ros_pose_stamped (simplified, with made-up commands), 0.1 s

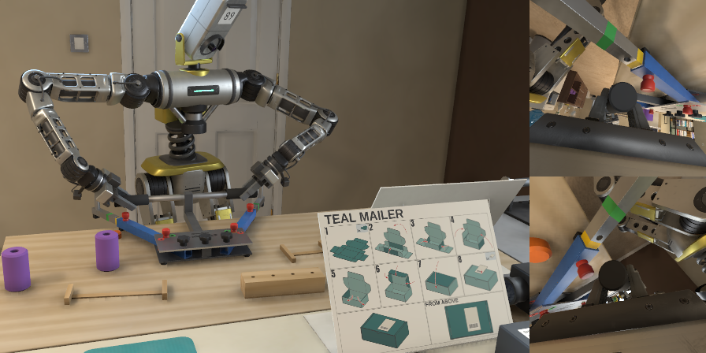R 227 -306 80, -4 78 -63, -91 23 34, 32. L 317 39 81, -19 -72 -67, 97 -25 0, 32. Base. Camera 1836 -874 670, -80 53 -28, 54 84 4
right_pose: {position: {x: 0.2275, y: -0.3062, z: 0.0804}, orientation: {x: -0.497, y: 0.752, z: 0.373, w: 0.219}}
right_gripper: {position: 0.0315}
left_pose: {position: {x: 0.3167, y: 0.0388, z: 0.0815}, orientation: {x: 0.722, y: 0.557, z: -0.324, w: 0.249}}
left_gripper: {position: 0.0316}
base: {forward: 0.0000, left: 0.0000, turn_left: 0.000}

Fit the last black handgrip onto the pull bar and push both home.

right_pose: {position: {x: 0.2289, y: -0.2993, z: 0.0784}, orientation: {x: -0.496, y: 0.752, z: 0.373, w: 0.220}}
right_gripper: {position: 0.0288}
left_pose: {position: {x: 0.3155, y: 0.0333, z: 0.0795}, orientation: {x: 0.722, y: 0.558, z: -0.325, w: 0.249}}
left_gripper: {position: 0.0291}
